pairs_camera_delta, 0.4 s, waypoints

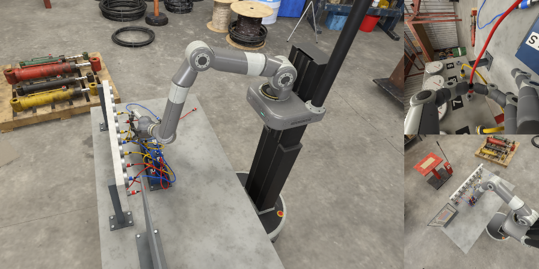R -375 -68 1459, -75 -25 61, 3 91 41, 7, tips 0 -17 159, 30 94 177, 0 13 161, -30 93 177. Base. Camera 1989, 8 -72 -69

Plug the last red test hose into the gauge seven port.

position x=-3 y=-1 z=+1 rotation rx=+0.1 ry=-0.1 rz=+0.0 grip=-7 thumb thumb_x=+0 thumb_y=+12 thumb_z=-7 index index_x=+0 index_y=-3 index_z=+1 middle middle_x=+0 middle_y=-19 middle_z=-11 ring ring_x=+0 ring_y=+0 ring_z=+1 | base forward=+0 left=+0 turn_left=+0.0
